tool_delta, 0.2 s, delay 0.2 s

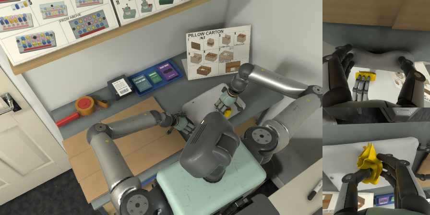R 341 1150 760, -15 99 0, -82 -12 -56, 10, tips 0 -11 142, 23 10 146, 0 17 147, -23 10 145. L 165 1218 714, 61 71 35, -50 0 87, 109, tips 0 64 145, 23 -63 146, 0 -63 147, -23 -63 147. Camera 1258, 0 83 56, 100 -1 0

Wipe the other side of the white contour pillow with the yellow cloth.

R458377490500501500490t500518491i500490495m500485494r500491496 L500500501500500500501t500501500i500500500m500500499r500501500
